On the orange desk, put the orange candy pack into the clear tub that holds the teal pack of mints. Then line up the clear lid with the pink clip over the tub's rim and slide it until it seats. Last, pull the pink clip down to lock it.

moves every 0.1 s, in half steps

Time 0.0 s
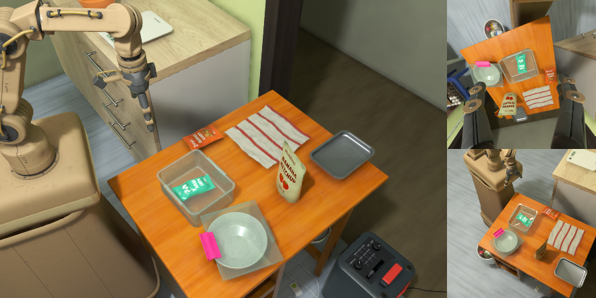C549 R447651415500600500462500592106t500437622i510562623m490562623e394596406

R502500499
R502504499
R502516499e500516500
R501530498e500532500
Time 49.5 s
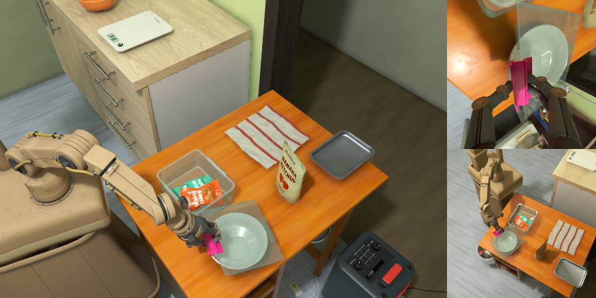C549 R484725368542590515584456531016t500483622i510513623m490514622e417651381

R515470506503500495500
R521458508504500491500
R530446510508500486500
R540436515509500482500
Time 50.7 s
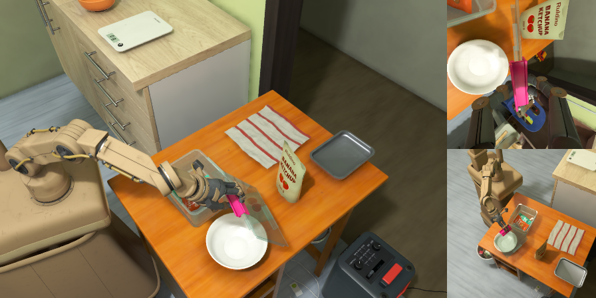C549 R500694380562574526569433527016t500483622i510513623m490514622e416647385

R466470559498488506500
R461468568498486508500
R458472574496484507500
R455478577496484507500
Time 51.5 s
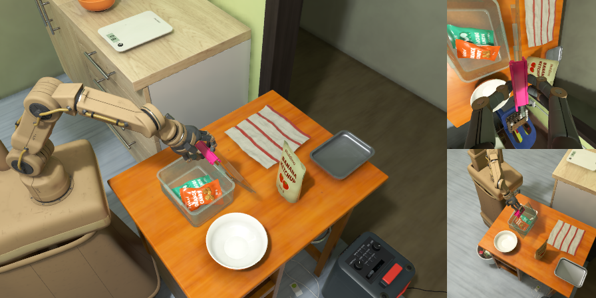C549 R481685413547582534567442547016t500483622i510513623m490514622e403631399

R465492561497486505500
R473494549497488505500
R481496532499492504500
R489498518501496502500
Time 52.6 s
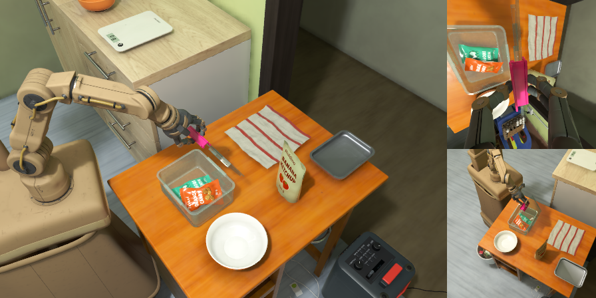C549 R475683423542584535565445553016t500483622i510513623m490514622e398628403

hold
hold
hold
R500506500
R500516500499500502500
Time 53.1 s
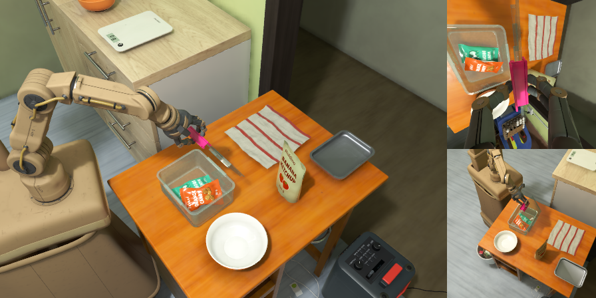C549 R475684423542584535565445553016t500483622i510513623m490514622e399628403

R500530500
R499540498
R492540492498500501500
R485536486497500503500
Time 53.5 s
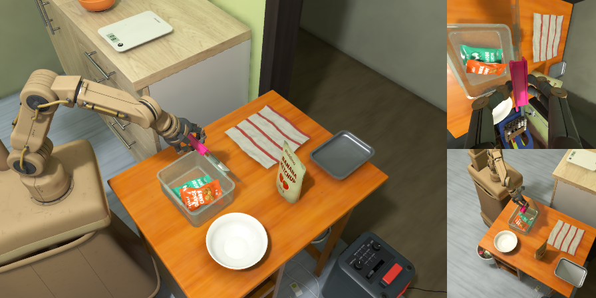C549 R474692422541584535566446553016t500483622i510513623m490514622e400629403

R473534476494500507500
R465536468491500510500
R462540465491500512500t500525487m500481491
R464546466488500513500
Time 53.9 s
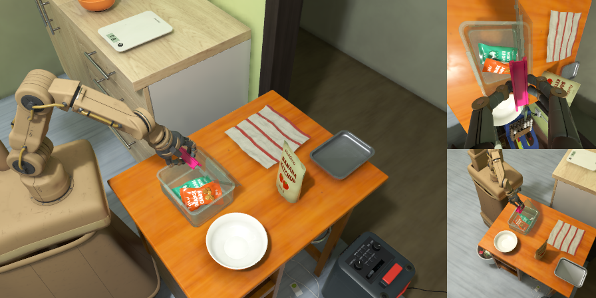C549 R467700416536588530569453556016t500483622i510513623m490514622e398628402

R467550469488500515500
R472552474488500515500
R478550480488500513500
R483548485491500512500
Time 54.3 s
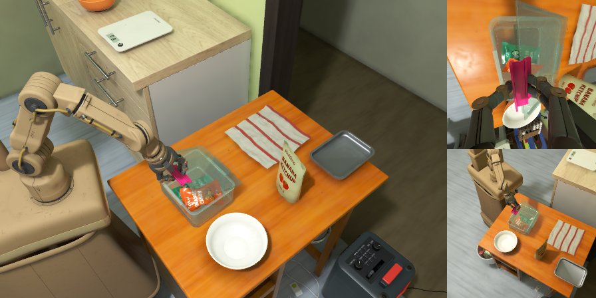C549 R460711410526594522573466559016t500483622i510513623m490514622e400629401

R489542489491500510500
R494534490494500509500
R496526493497500505500
R497518495497500503500
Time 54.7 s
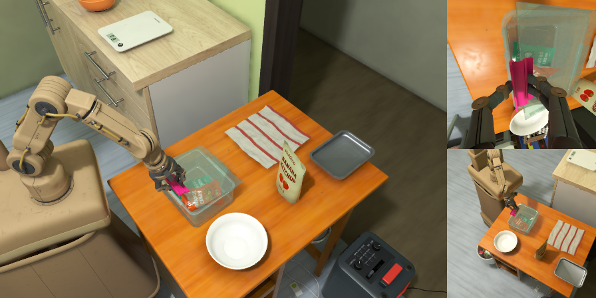C549 R458719408520596518575473561016t500483622i510513623m490514622e404632401

hold
Ri500478490
hold
hold
R499504498498500501500
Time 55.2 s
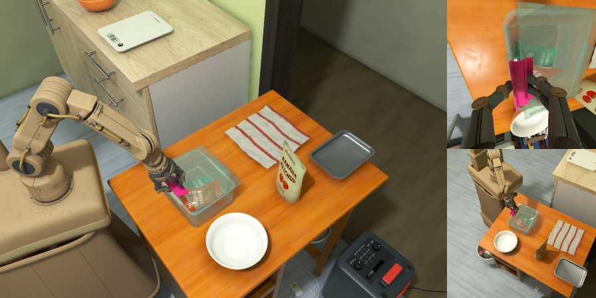C549 R457720408520596518575474561017t500483622i510513623m490514622e405632401

R495504495497498503500
R492502492497498505500
R490500489495500505500
R492502492495500505500
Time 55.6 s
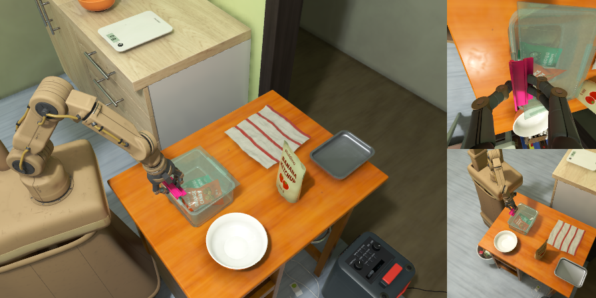C549 R456720407518597516575476562017t500482622i510513623m490513622e404632401

R492504492497500505500
R496510493
R497516495
R497518497
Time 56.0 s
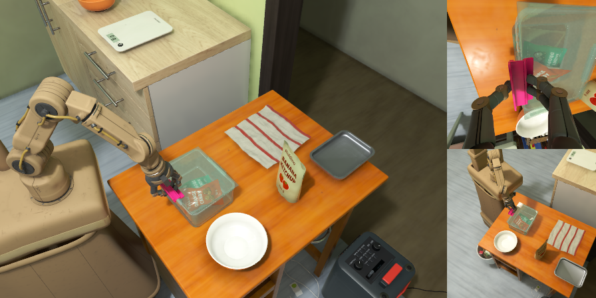C549 R454722406517597516575477562017t500481622i510513622m490513621e405632400

R497518495498500499500
R497516495
R499514498
Rt500528485i500480493m500483492
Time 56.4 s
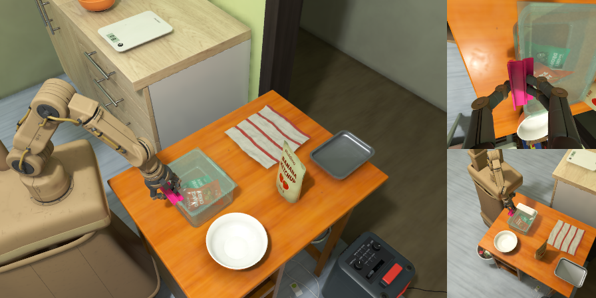C549 R454725406518597516575476561017t500480623i510512621m490512621e406633400

hold
hold
hold
hold
hold
Ri500481494m500484492
R501502498
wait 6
Rt500529484i500482494
hold
hold
hold
hold
Ri500483495
hold
hold
hold
hold
R501502498499500502500
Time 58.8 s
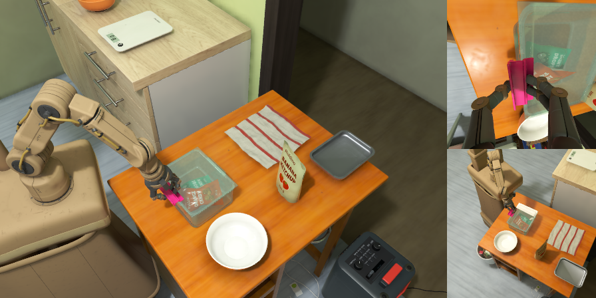C549 R454725405518597516575476562018t500480623i510512622m490512621e406633400

hold
hold
hold
hold
Ri500484496
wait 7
Rt500530483i500484496m500483492
hold
hold
hold
hold
hold
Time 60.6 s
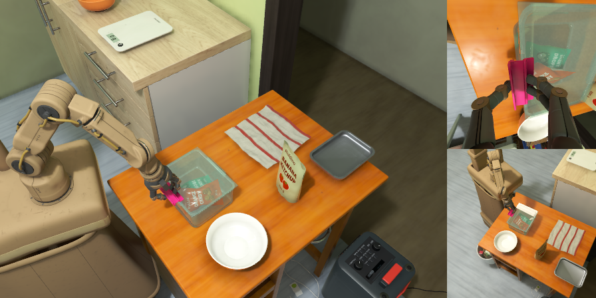C549 R454725405518597517575476561018t500481623i510513622m490513621e406633400

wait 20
Rt500530482i500484496
hold
hold
R502504501498500501500
hold
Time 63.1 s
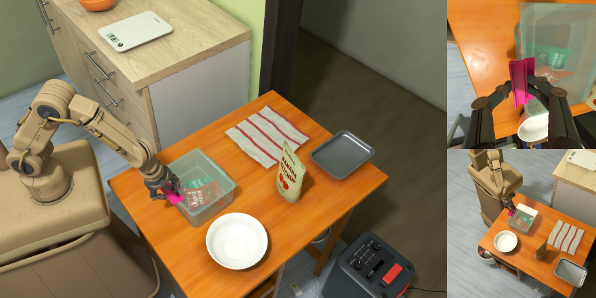C549 R454725405518597517575476561018t500482622i510514623m490514622e406633400

hold
hold
hold
hold
hold
hold
hold
hold
hold
hold
Rt500529483m500481491
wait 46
Rt500522490i500489498m500486494
Rt500507498i500496500m500496499
Rt500499500i500501500m500501500
Rt500499500i500501500m500501500
Rt500499499i500502500m500502500
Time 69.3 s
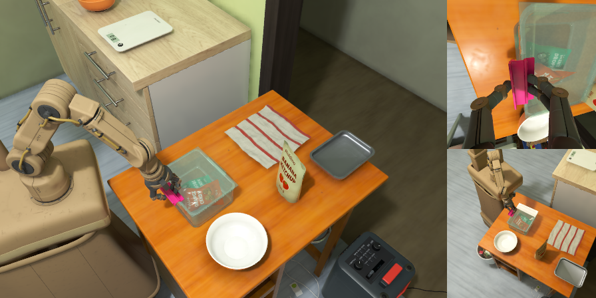C549 R454725405518597516575476562022t500479623i510515623m490516622e406633400

R501502498t500499499i500502500m500502500
Rt500495499i500509500m500507500
Rt500489500i500517500m500512501
Rt500485500i500524499m500517501
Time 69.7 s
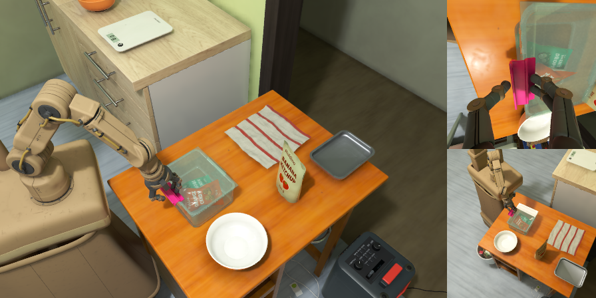C549 R454725405517597516575477562034t500474622i510523623m490522622e406633400

Rt500489500i500515499
Rt500494500i500506500
Rm500504500
hold
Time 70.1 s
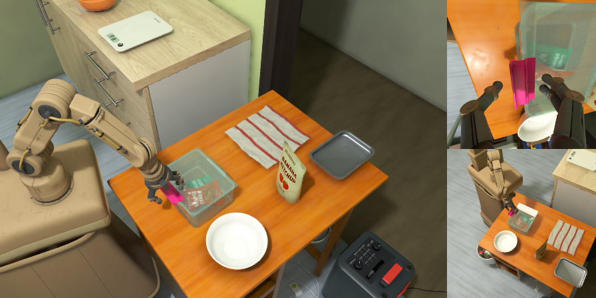C549 R454725405517597515575477562058t500464622i510537623m490535623e406633400

Ri500499500
R502498501
R504496501497500505500
R505494503491498510500
R507488506486498515500
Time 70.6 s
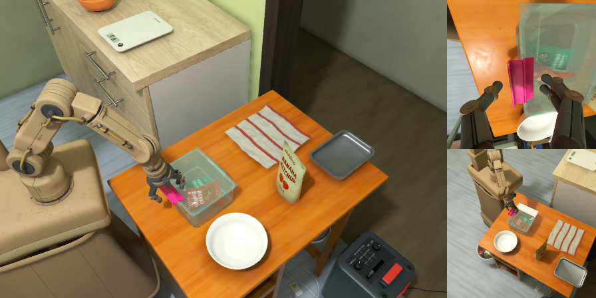C549 R454724406512599511576484563058t500463622i510536623m490535623e407633401

R511486507482500520500
R518490511479500524500
R523494514480500522500
R525500517483500518500
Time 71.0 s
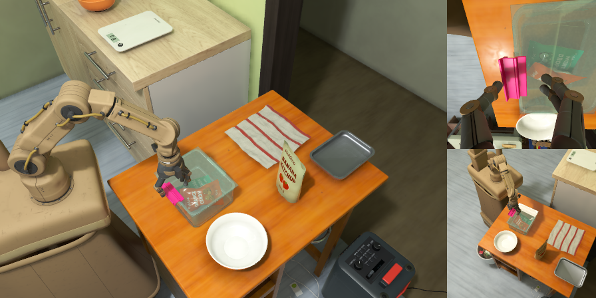C549 R458722408495600496577506564058t500463622i510536623m490535623e413638406

R521506516486500515500
R512514509494500507500
R504520501503500497500
R497520495512498487500t500503500
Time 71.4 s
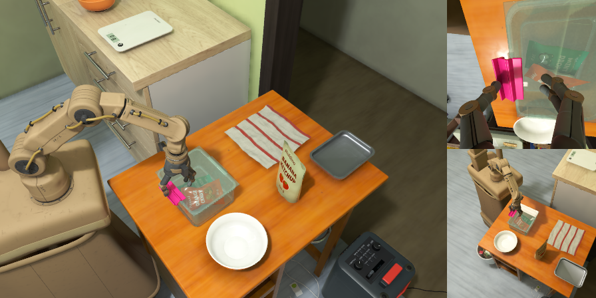C549 R459724410493600494576509564059t500462622i510536623m490535623e417644408

R494518492518498480500t500504500
R496520493520500478500t500502500
R497520495520500480500t500500501
R501518498514500485500t500499500m500500501
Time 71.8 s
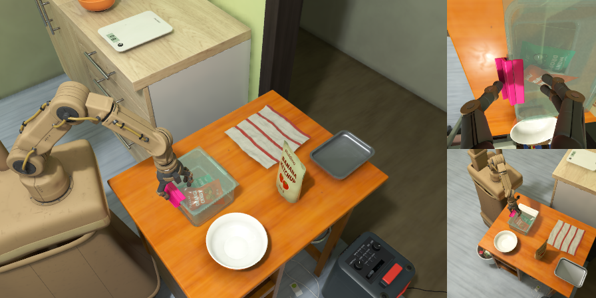C549 R459726409510599509576486564058t500464622i510537623m490536622e412638404

R502516499509500490500t500501500i500497501m500498501
R501516498506500493500t500507499i500495500m500495500
R501516498503500495500t500513498i500490500m500490500
R499518498503500497500t500517497i500487499m500487499
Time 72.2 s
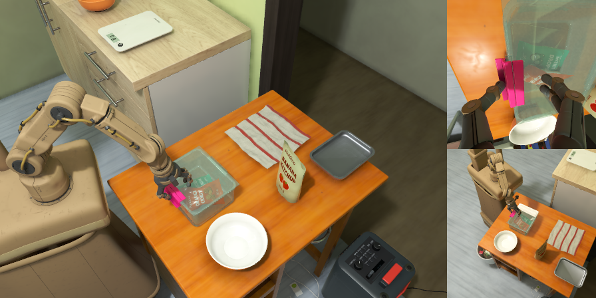C549 R459727409518597514574477563053t500468622i510536623m490535622e410636402

R499518496502502499500t500512498
Rt500507499i500491500m500491500
R502516499499500504500t500503500i500494501m500494501
Rt500501500i500496501m500496501
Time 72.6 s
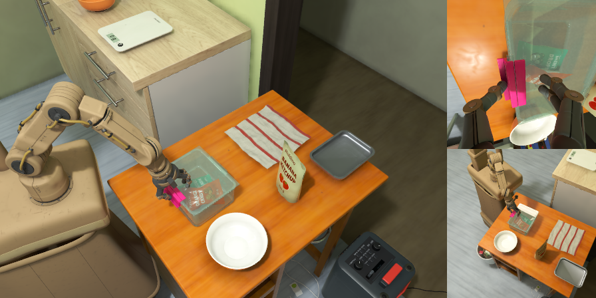C549 R458727409520597516574475562048t500471621i510534622m490533622e410636401

Rt500499501i500498501m500497501
Rt500498501i500499501m500498501
Rm500499501
R501508498t500496500i500500501m500501501
R499498498t500492500i500503501m500504501
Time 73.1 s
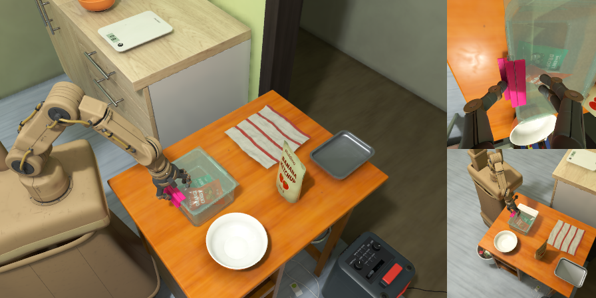C549 R458727409519597516574475562049t500470622i510534623m490533622e410636401

R500476500497500505500t500490501i500505501m500506501
R500450500494500509500t500493500
R500428500489500511500t500496500
R504418501488500513500
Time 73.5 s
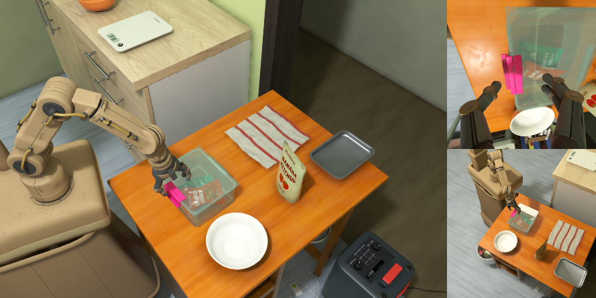C549 R458717409513598511575483563063t500461622i510538624m490538623e406633403

R506424502491500512500
R504436501491500510500
R502456501494500509500
R502476501497500505500
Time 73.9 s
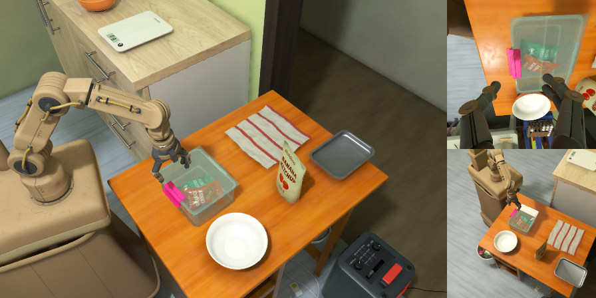C549 R458703409506600504576493564064t500460622i510538624m490539623e404632404

R502490501
hold
hold
hold
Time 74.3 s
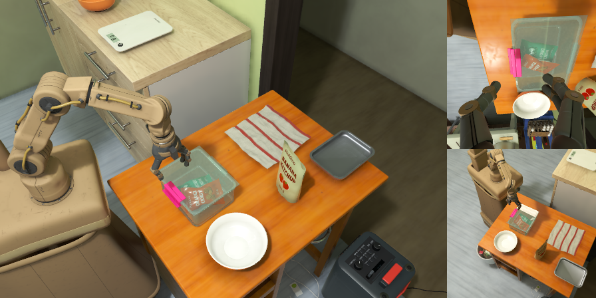C549 R458702409505600504576494564064t500460622i510538624m490539623e404632405

hold
hold
hold
hold
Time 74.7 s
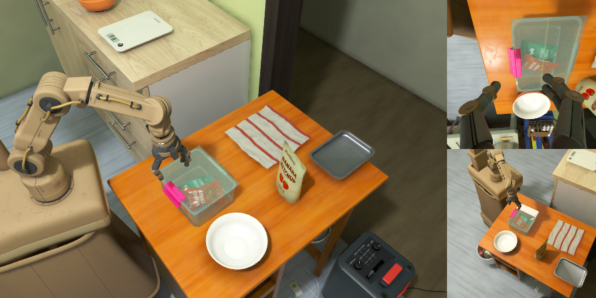C549 R458702409505600504576494564064t500460622i510538624m490539623e404632405

hold
hold
hold
hold
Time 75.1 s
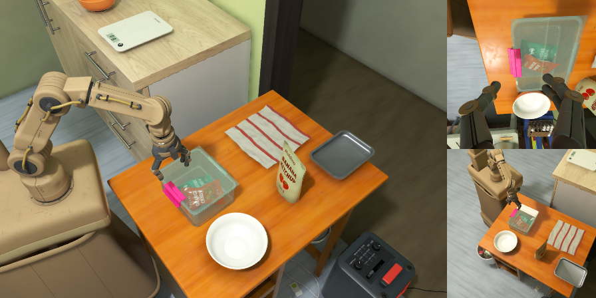C549 R458702409505600504576494564064t500460622i510538624m490539623e404632405

done
